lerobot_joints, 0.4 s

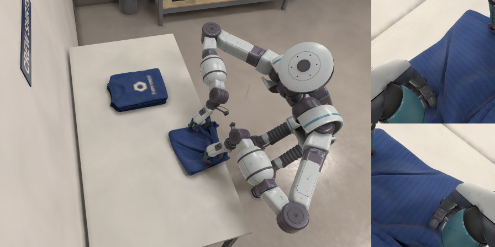R joints 132 53 -102 136 -123 76 -98, 592 -110 31, -11 0 -99, 99 11 -11, 40, tips 21 31 153, 29 89 154, 6 93 154. L joints 114 52 -83 137 53 -89 81, 584 102 29, -10 0 -100, -99 5 10, 36, tips 21 -31 153, 29 -85 154, 6 -89 154. Torso joints 291. Base. Camera 1047 805 1509, -21 -54 -82, -96 28 6
{"right_j1.pos": 131.7, "right_j2.pos": 53.0, "right_j3.pos": -101.9, "right_j4.pos": 135.9, "right_j5.pos": -123.4, "right_j6.pos": 76.2, "right_j7.pos": -97.6, "right_grip.pos": 33, "right_thumb_x.pos": 21.5, "right_thumb_y.pos": 31.3, "right_thumb_z.pos": 153.2, "right_index_x.pos": 29.4, "right_index_y.pos": 89.4, "right_index_z.pos": 154.3, "right_middle_x.pos": 5.9, "right_middle_y.pos": 93.3, "right_middle_z.pos": 153.9, "left_j1.pos": 114.1, "left_j2.pos": 51.7, "left_j3.pos": -83.1, "left_j4.pos": 137.1, "left_j5.pos": 52.6, "left_j6.pos": -88.6, "left_j7.pos": 81.1, "left_grip.pos": 30, "left_thumb_x.pos": 21.5, "left_thumb_y.pos": -30.7, "left_thumb_z.pos": 153.3, "left_index_x.pos": 29.5, "left_index_y.pos": -85.3, "left_index_z.pos": 154.0, "left_middle_x.pos": 6.3, "left_middle_y.pos": -89.4, "left_middle_z.pos": 153.7, "t1.pos": 290.6, "forward.pos": 0.0, "left.pos": 0.0, "turn_left.pos": 0.0}

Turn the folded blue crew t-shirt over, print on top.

{"right_j1.pos": 131.5, "right_j2.pos": 53.4, "right_j3.pos": -102.1, "right_j4.pos": 137.0, "right_j5.pos": -124.5, "right_j6.pos": 76.6, "right_j7.pos": -96.8, "right_grip.pos": 40, "right_thumb_x.pos": 21.5, "right_thumb_y.pos": 23.0, "right_thumb_z.pos": 153.2, "right_index_x.pos": 29.4, "right_index_y.pos": 92.9, "right_index_z.pos": 154.3, "right_middle_x.pos": 5.9, "right_middle_y.pos": 94.5, "right_middle_z.pos": 154.2, "left_j1.pos": 113.6, "left_j2.pos": 52.0, "left_j3.pos": -83.3, "left_j4.pos": 138.3, "left_j5.pos": 51.5, "left_j6.pos": -88.8, "left_j7.pos": 82.0, "left_grip.pos": 37, "left_thumb_x.pos": 21.5, "left_thumb_y.pos": -24.5, "left_thumb_z.pos": 153.3, "left_index_x.pos": 29.4, "left_index_y.pos": -90.9, "left_index_z.pos": 154.2, "left_middle_x.pos": 6.0, "left_middle_y.pos": -91.5, "left_middle_z.pos": 154.0, "t1.pos": 290.4, "forward.pos": -0.1, "left.pos": 0.0, "turn_left.pos": 0.0}
